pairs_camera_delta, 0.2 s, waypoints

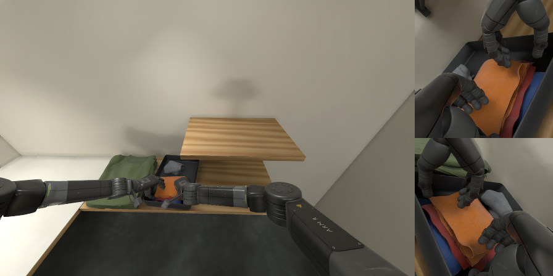R -139 286 716, -9 71 70, -49 -64 59, 38, tips 15 20 124, 21 73 125, 4 73 125, -13 74 122, -28 76 110. L -260 283 725, 10 72 68, -61 59 -53, 45, tips 15 -17 124, 21 -77 126, 4 -77 126, -13 -78 121, -27 -79 109. Base. Head 0 35. Camera 707, 0 -81 -58

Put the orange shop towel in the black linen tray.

R: position x=+1 y=-17 z=-12 grip=-1 thumb thumb_x=+0 thumb_y=-1 thumb_z=+0 index index_x=+0 index_y=+0 index_z=+0 middle middle_x=+0 middle_y=+1 middle_z=+0 ring ring_x=+0 ring_y=+0 ring_z=+0 little little_x=+0 little_y=+0 little_z=+0 | L: position x=-3 y=-16 z=-12 rotation rx=+0.0 ry=-0.2 rz=-0.2 grip=+1 thumb thumb_x=+0 thumb_y=+0 thumb_z=+0 index index_x=+0 index_y=+1 index_z=+0 middle middle_x=+0 middle_y=+0 middle_z=+0 ring ring_x=+0 ring_y=+0 ring_z=+0 little little_x=+0 little_y=+0 little_z=-1 | base forward=+0 left=+0 turn_left=+0.0
